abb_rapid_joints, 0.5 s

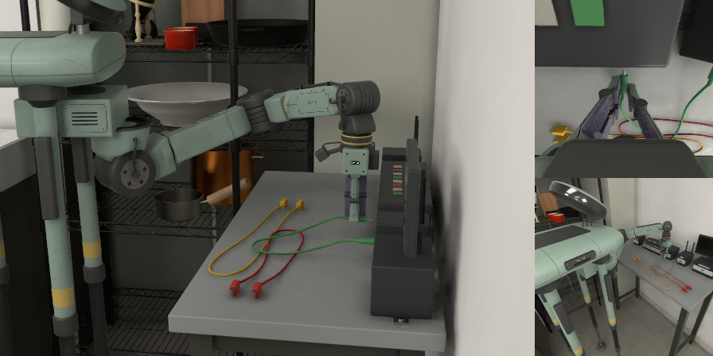R joints -35 104 78 93 -105 -101 -51, 730 -121 932, 0 0 -100, -17 -98 0, 11. Torso joints 584. Base. Camera 538 -1602 1426, 1 96 -27, 100 -1 -1
MoveAbsJ [-34.8,104.2,77.6,92.7,-105.2,-101.4,-51.0], vmax, fine, tool0;
g_MoveTo 10.7;
Set_torso [583.9];
Set_base [0.0,0.0,0.0];

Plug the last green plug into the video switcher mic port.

MoveAbsJ [-33.4,103.9,77.9,90.0,-104.1,-101.2,-49.4], vmax, fine, tool0;
g_MoveTo 0.0;
Set_base [0.2,-0.1,0.0];
